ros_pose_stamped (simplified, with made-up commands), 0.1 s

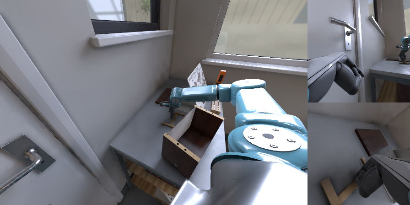R 440 -515 795, -21 15 -97, 61 -75 -25, 0, tips 21 44 80, 17 48 124, 6 44 74. L 393 105 846, 14 -81 -57, -83 22 -51, 0, tips 21 -44 80, 18 -47 124, 6 -44 74. Base. Head -44 37. Camera 158 -61 1309, 58 -56 -59, -70 -72 0
right_pose: {position: {x: 0.4395, y: -0.5152, z: 0.7945}, orientation: {x: -0.932, y: -0.339, z: 0.077, w: 0.106}}
right_gripper: {position: 0.0000}
right_thumb: {thumb_x: 0.0210, thumb_y: 0.0439, thumb_z: 0.0803}
right_index: {index_x: 0.0172, index_y: 0.0477, index_z: 0.1245}
right_middle: {middle_x: 0.0064, middle_y: 0.0439, middle_z: 0.0739}
left_pose: {position: {x: 0.3931, y: 0.1048, z: 0.8465}, orientation: {x: 0.452, y: -0.764, z: 0.431, w: 0.165}}
left_gripper: {position: 0.0000}
left_thumb: {thumb_x: 0.0208, thumb_y: -0.0440, thumb_z: 0.0802}
left_index: {index_x: 0.0177, index_y: -0.0474, index_z: 0.1245}
left_middle: {middle_x: 0.0063, middle_y: -0.0436, middle_z: 0.0744}
base: {forward: 0.0000, left: 0.0000, turn_left: 0.000}
head: {pan: -0.773, tilt: 0.637}

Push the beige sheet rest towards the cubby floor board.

right_pose: {position: {x: 0.4351, y: -0.5170, z: 0.7942}, orientation: {x: -0.932, y: -0.338, z: 0.078, w: 0.107}}
right_thumb: {thumb_x: 0.0206, thumb_y: 0.0439, thumb_z: 0.0799}
right_index: {index_x: 0.0168, index_y: 0.0479, index_z: 0.1249}
right_middle: {middle_x: 0.0064, middle_y: 0.0439, middle_z: 0.0738}
left_thumb: {thumb_x: 0.0207, thumb_y: -0.0441, thumb_z: 0.0803}
left_index: {index_x: 0.0168, index_y: -0.0482, index_z: 0.1250}
left_middle: {middle_x: 0.0062, middle_y: -0.0438, middle_z: 0.0744}
base: {forward: -0.0001, left: 0.0000, turn_left: 0.000}
head: {pan: -0.771, tilt: 0.638}
